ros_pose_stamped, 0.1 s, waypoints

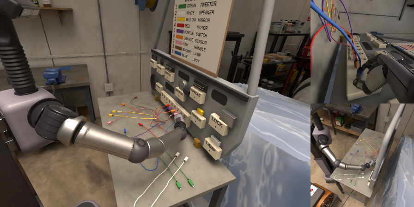R 687 -290 105, 82 5 -57, 36 74 57, 4, tips 17 27 91, 16 49 92, 5 38 52, -9 36 47. Base. Camera -64 -670 673, 69 54 -48, 63 -77 3
pose: {position: {x: 0.6872, y: -0.2898, z: 0.1049}, orientation: {x: 0.310, y: 0.831, z: 0.187, w: 0.422}}
gripper: {position: 0.0039}
thumb: {thumb_x: 0.0165, thumb_y: 0.0272, thumb_z: 0.0909}
index: {index_x: 0.0155, index_y: 0.0490, index_z: 0.0919}
middle: {middle_x: 0.0054, middle_y: 0.0383, middle_z: 0.0524}
ring: {ring_x: -0.0086, ring_y: 0.0363, ring_z: 0.0467}
base: {forward: 0.0000, left: 0.0000, turn_left: 0.000}

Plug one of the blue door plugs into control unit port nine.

pose: {position: {x: 0.6895, y: -0.2917, z: 0.1049}, orientation: {x: 0.312, y: 0.831, z: 0.186, w: 0.422}}
gripper: {position: 0.0000}
thumb: {thumb_x: 0.0192, thumb_y: 0.0502, thumb_z: 0.0749}
index: {index_x: 0.0199, index_y: 0.0283, index_z: 0.0762}
middle: {middle_x: 0.0054, middle_y: 0.0374, middle_z: 0.0533}
ring: {ring_x: -0.0086, ring_y: 0.0363, ring_z: 0.0466}
base: {forward: 0.0002, left: 0.0001, turn_left: 0.000}
